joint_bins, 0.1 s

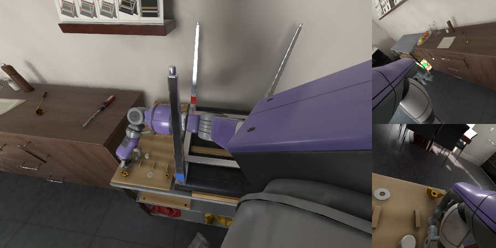R joints 73 34 -49 77 87 -75 -68, 509 -121 3, -3 2 -100, -4 100 2, 8, tips 18 29 107, 18 62 108, 6 44 68, -10 40 59. L joints 28 125 36 77 118 -89 8, 435 408 580, 0 0 -100, -100 0 0, 96, tips 15 12 123, 21 -106 124, 4 -106 125, -13 -107 122. Torso joints 384. Base. Head -50 45. Camera 153 -62 523, 45 -54 -71, -77 -64 0

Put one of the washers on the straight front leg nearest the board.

129 129 128 130 128 127 130 0 128 128 128 128 128 128 128 128 128 128 128 128 128 128 128 128 128 128 128 255 128 128 128 128 128 128 128 128 128 128 128 128 128 128 128 128 128 128
